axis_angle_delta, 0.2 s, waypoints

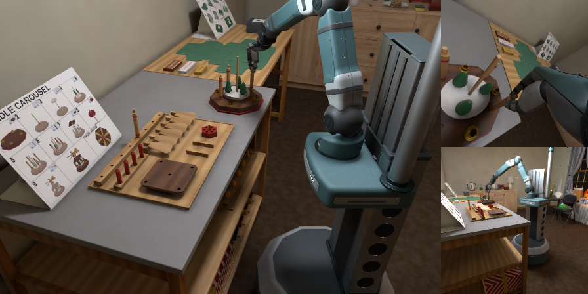R 294 -539 906, 0 -3 -100, 38 -92 3, 3, tips 15 34 124, 16 59 125, 7 45 63. Base. Camera 423 937 1486, 1 -83 -56, -100 -1 -1

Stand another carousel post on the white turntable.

position: 0.0 0.0 -0.6; rotation: 0.47 -0.44 -0.77 0.9; gripper: 0.0; thumb: 0.1 1.3 -0.4; index: 0.2 -1.2 -0.4; middle: 0.0 -0.1 0.1
base: 0.0 0.0 0.0
